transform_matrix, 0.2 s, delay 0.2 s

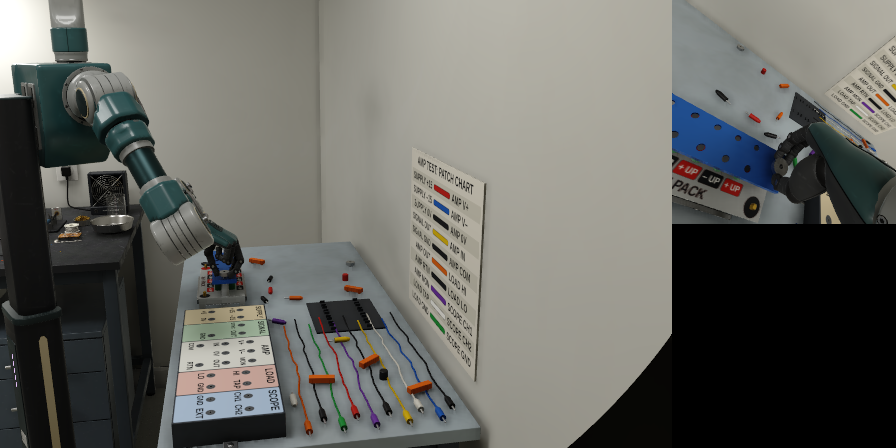R 320 -153 92, 0 0 -100, 82 -57 0, 18, tips 15 30 124, 25 63 125, 6 63 125, -10 43 56, -22 42 51. Base. Camera -447 -1554 627, 61 75 -26, 78 -63 -1
matrix: 0.573 0.819 -0.002 0.320 0.819 -0.573 0.004 -0.153 0.002 -0.004 -1.000 0.092; gripper: 0.018; thumb: 0.015 0.030 0.124; index: 0.025 0.063 0.125; middle: 0.006 0.063 0.125; ring: -0.010 0.043 0.056; little: -0.022 0.042 0.051
base: 0.000 0.000 0.000

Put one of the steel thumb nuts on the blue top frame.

matrix: 0.193 0.981 -0.005 0.321 0.981 -0.193 0.004 -0.153 0.003 -0.005 -1.000 0.091; gripper: 0.026; thumb: 0.015 0.026 0.124; index: 0.025 0.068 0.125; middle: 0.006 0.068 0.125; ring: -0.010 0.042 0.056; little: -0.021 0.042 0.051
